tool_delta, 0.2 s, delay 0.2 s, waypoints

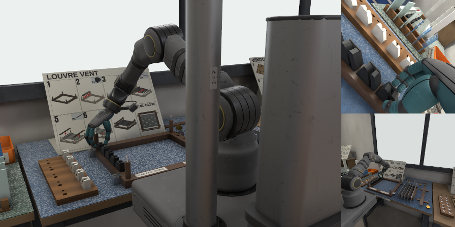R -241 373 1004, -2 100 0, -84 -2 -54, 26, tips 13 20 104, 18 59 105, 3 59 106. Base. Camera 421, 0 26 96, 100 1 0

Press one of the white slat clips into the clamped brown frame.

R492567471500500500499t500500500i500499500m500500500 B500501500
